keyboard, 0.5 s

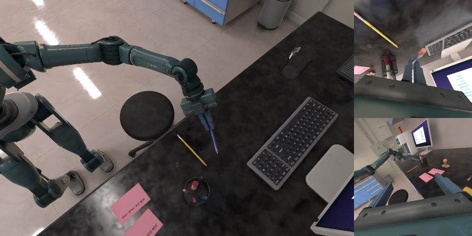R -517 541 -24, 93 14 33, 30 19 -93, 110. L 94 629 285, 40 74 -54, 90 -41 11, 6. Camera 776, -3 89 45, 100 3 0

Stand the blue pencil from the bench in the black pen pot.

L> a37 r65 s37 i17 e21 l11 x6
